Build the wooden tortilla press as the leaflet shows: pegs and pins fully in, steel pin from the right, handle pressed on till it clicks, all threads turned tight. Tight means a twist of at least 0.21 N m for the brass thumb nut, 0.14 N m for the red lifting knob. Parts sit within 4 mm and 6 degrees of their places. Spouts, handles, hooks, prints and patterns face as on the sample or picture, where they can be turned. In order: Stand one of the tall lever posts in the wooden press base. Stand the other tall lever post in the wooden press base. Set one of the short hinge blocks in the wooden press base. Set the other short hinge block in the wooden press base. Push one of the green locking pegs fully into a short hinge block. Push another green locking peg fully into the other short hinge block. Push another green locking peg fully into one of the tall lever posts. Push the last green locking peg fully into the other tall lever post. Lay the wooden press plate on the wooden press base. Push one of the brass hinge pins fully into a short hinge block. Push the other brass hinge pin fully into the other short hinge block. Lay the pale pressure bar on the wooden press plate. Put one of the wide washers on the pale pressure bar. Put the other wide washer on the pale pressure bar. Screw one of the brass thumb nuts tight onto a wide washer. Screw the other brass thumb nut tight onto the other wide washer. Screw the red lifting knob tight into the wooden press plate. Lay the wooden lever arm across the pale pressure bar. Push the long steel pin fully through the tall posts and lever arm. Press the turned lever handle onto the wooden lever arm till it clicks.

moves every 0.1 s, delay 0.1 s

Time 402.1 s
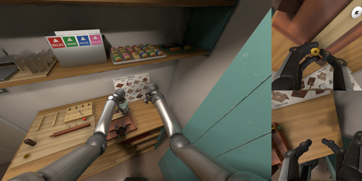C542 R532659389504595530599492514027t500477645i523601630m500522647r477601631e554622286 L471674374502600503415500553020t500516645i523495643m500478648r477496643e452621286 E500541

L501498499501554501500
L501498499501554502500r500499500
L501497498501554502500
L501497498501554501500e492485515
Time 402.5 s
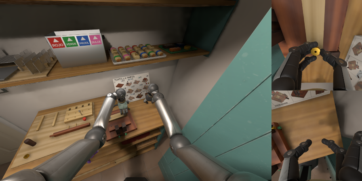C542 R532659389504595530599492514027t500477645i523601630m500522647r477601631e554622286 L471674374501600503480498598021t500516645i523494644m500478648r477494643e451616291 E500541

L500498498501554501500e492487513
L500498498501554501500e493490509
L500497498501554502500e493490509
L500497498501550501500
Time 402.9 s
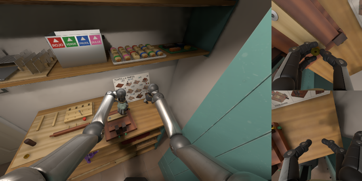C542 R532659389504595530599492514027t500477645i523601630m500522647r477601631e554623286 L472674374501600503557497582021t500516645i523494644m500479647r477494643e448612296 E500541

L499498498501531500500
hold
L499497498500501500500
Lt500484493i500501500m500521493r500501500
